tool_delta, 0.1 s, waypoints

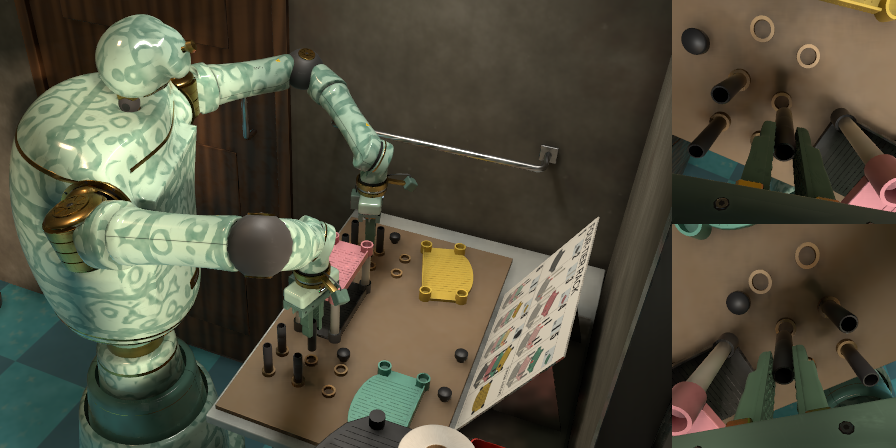R -31 1007 1052, 0 100 -1, -61 -1 -79, 17. L 94 1005 1351, 2 100 -1, -13 0 -99, 17. Base. Camera 1114, 1 59 81, 100 -2 0

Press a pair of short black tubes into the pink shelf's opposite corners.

R500490458500500500483 L488509455500500500483 B500500500
